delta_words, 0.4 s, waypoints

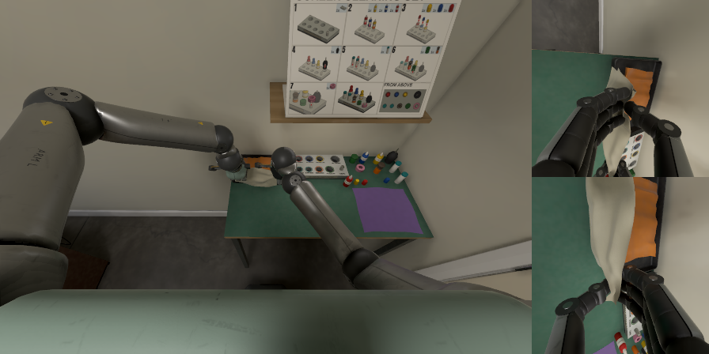R 56 645 484, 0 89 46, 0 -46 89, 0, tips 0 -18 143, 23 -4 145, 0 -1 146, -23 -3 145. L -110 637 478, 1 89 45, 0 -45 89, 0, tips 0 14 144, 23 4 144, 0 -2 148, -23 2 144. Base. Head 0 54. Camera 783, 0 81 58, 100 0 0

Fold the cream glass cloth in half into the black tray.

R right 2 down 4 away 52 tipaway 4t500503499i500500500m500497499r500500500 L away 51 tipaway 4t500496498i500500500m500506497r500499500 B500500500
